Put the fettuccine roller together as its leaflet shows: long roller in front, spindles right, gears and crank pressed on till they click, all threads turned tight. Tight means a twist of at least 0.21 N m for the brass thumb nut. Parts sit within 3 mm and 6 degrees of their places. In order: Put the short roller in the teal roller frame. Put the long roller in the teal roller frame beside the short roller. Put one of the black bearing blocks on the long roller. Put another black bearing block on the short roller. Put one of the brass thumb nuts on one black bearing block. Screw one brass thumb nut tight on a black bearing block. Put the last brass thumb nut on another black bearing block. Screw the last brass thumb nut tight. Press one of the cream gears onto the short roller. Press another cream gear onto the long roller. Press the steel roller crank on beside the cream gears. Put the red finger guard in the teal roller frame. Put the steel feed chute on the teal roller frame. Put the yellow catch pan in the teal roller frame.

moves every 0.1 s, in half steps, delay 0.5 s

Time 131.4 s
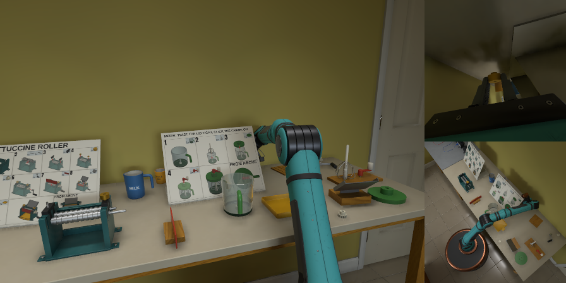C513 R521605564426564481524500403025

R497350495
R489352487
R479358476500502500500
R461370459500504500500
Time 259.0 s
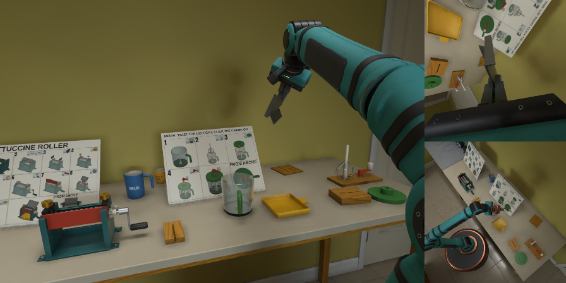C513 R556512470497568574420454539003

R355498487504450485500
R353500488507450485500
R354500488508452488500
R355498486511452489500
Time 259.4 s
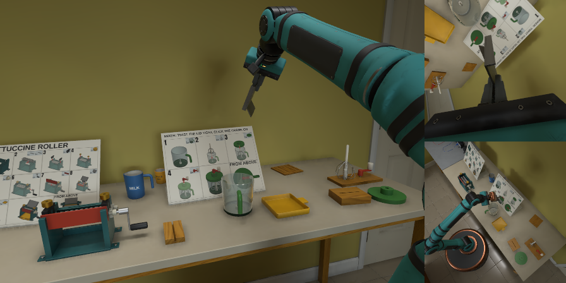C513 R530505469483569571408463513003

R357498485512452490500
R356504486510450490500
R358508486507450490500
R363520486502450488500
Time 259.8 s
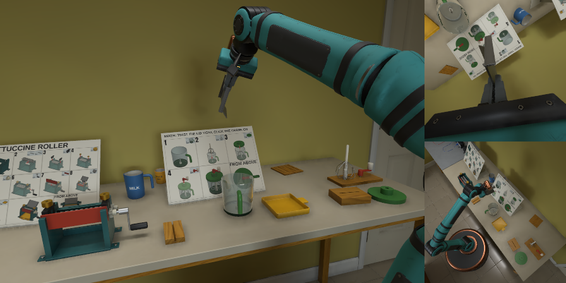C513 R509505467472569567405471490003

R369530485499450488500
R378544482491452486500
R387554481485454486500
R398564481481456486500
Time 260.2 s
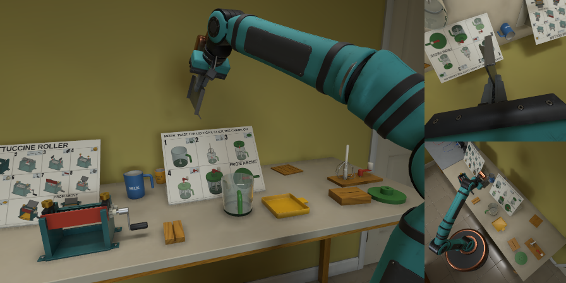C513 R482506465458568560411480460003

R406572483477458484500
R413574483474460484500
R415574482472460483500
R415574482473460484500
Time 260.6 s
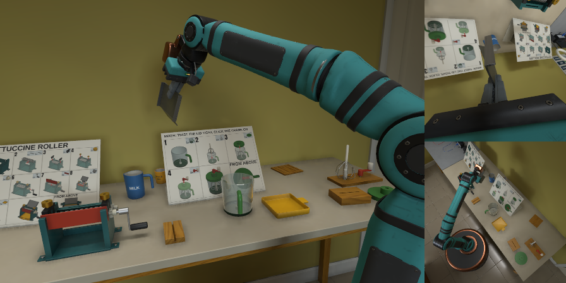C513 R464511462450572548422485440003

R415576481473460486500
R414574481472460488500
R416576481470458491500
R415574483469458495500
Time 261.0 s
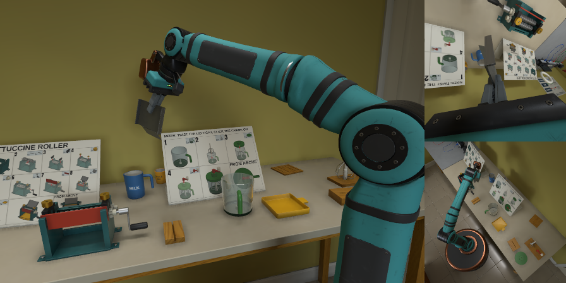C513 R448523459448582526436483425003

R415574484470458498500
R415572482470460501500
R415570482469460504500
R416568482468460507500
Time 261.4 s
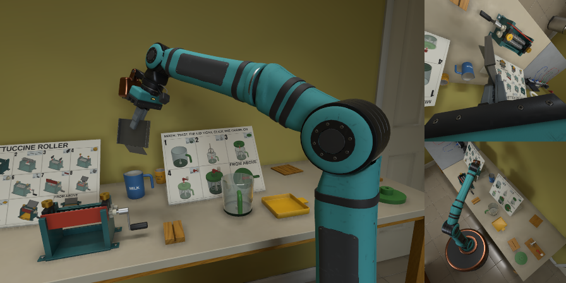C513 R434535456452588501453476415003

R418568484467460507500
R418566483467460509500
R421564485467462509500
R426560485469464509500
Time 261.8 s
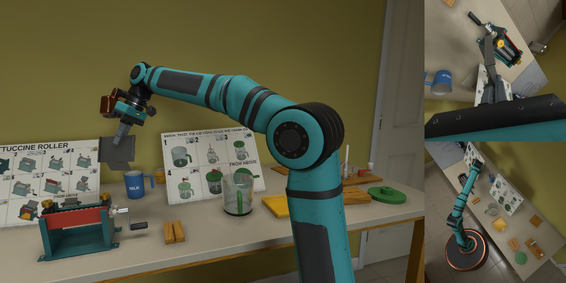C513 R420548454457587476473462412003

R434556489470468507500
R444546489476472508500
R455538491479478506500
R469524492485484504500
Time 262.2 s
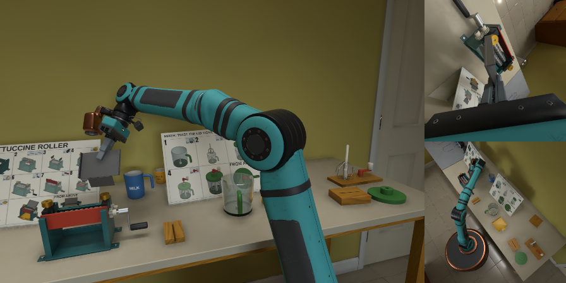C513 R406559451462579452494446416003

R480514497489490502500
R492506498
hold
hold
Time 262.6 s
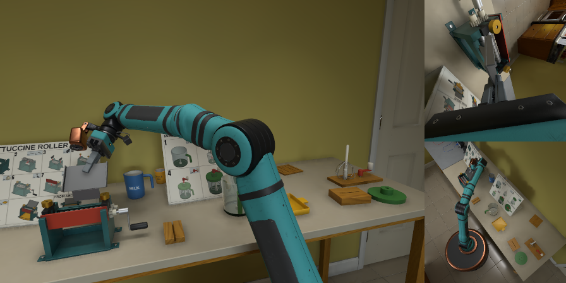C513 R394568449470568434511433426003

hold
R502498500
hold
hold
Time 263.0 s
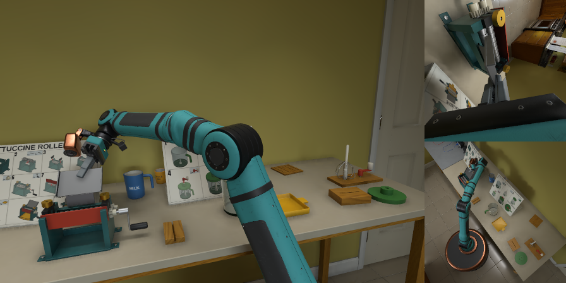C513 R391571448473564428516430431003

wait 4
R504494501
hold
hold
R504496499
hold
hold
R505494495500496500500
R506494491
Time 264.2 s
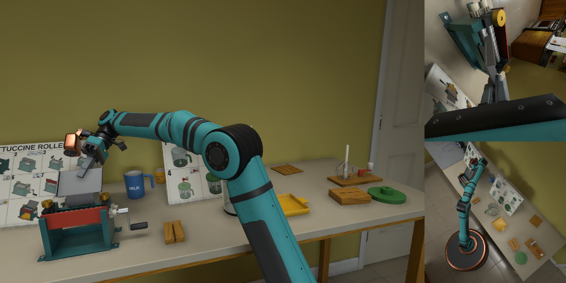C513 R391571448473564428516429431003

R506500491500494500500
R506506493
R505510497
R504510499
hold
R502504499501500498500
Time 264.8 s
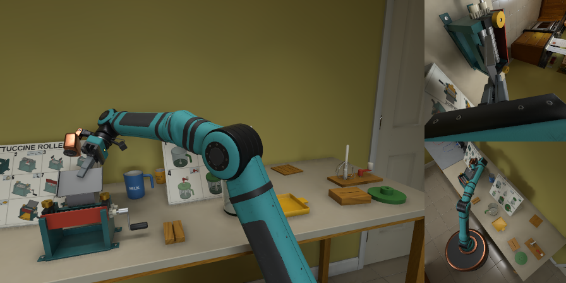C513 R391571447474564428517430431003

hold
hold
hold
R504508499
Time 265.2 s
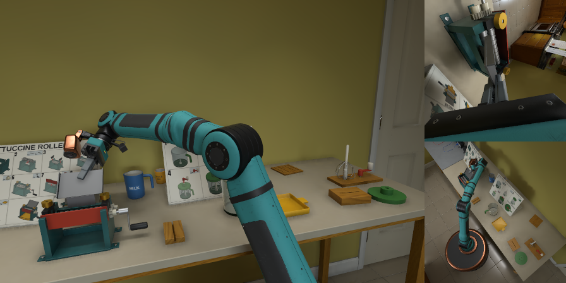C513 R391573447474564427519430432003

R504518499
R504528499
R502528499
R502522499
R502516499
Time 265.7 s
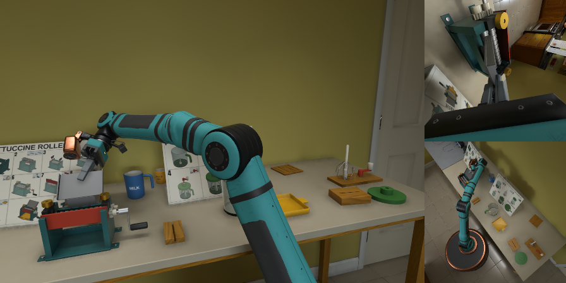C513 R391574447475565428518430431003

hold
hold
hold
hold
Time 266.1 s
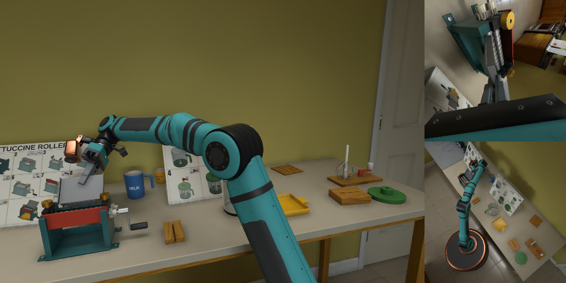C513 R391578447475564428518430431003

R504498499500500500510
hold
hold
hold
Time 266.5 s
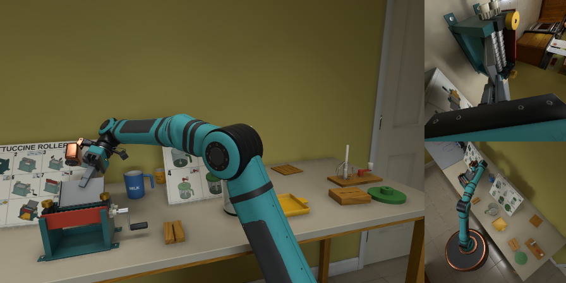C513 R391580447475564427518429432003

R504492501
R510480517
R516466533
R519456546
R518458544
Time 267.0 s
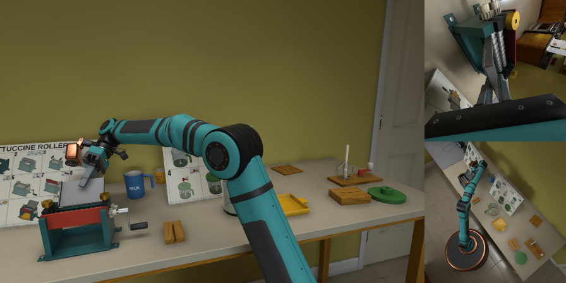C513 R391580447475564427518429432013

R511470528
hold
R505492503
hold
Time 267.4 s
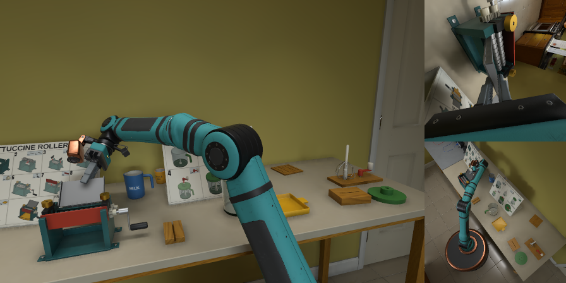C513 R393576452475564427518429431013

hold
hold
R526496503510502502540
R554494508519504505540
